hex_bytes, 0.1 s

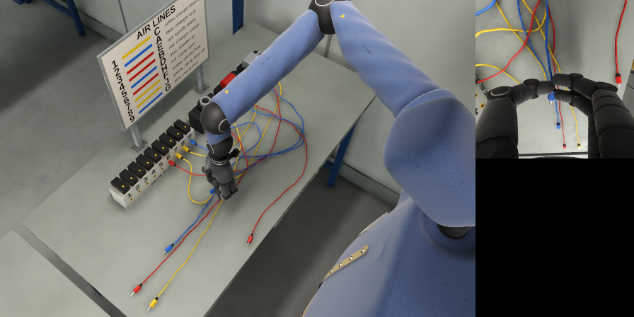R -68 1285 735, -5 100 -1, 66 3 -75, 0, tips 0 -13 158, 15 6 159, -15 10 160. Base. Camera 2230, 0 83 56, 100 0 0

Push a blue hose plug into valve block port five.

7A47817FF81180294EFF8800800800800800800800800800800800800
